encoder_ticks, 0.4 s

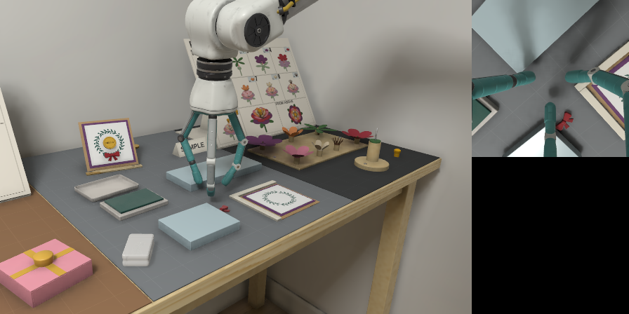R joints 81 25 -114 101 71 -68 -111, 543 -56 28, 6 -6 -100, -97 -24 -4, 43, tips 0 -28 199, 24 14 199, -24 14 200. Torso joints 454. Base. Camera 44 435 329, 63 -70 -33, -73 -68 4
2974,2331,748,3195,2857,1280,787,43,0,-28,199,24,14,199,-24,14,200,454,0,0,2048

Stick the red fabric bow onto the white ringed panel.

2981,2325,770,3180,2925,1293,749,44,0,-28,199,24,14,199,-24,14,200,454,0,0,2048
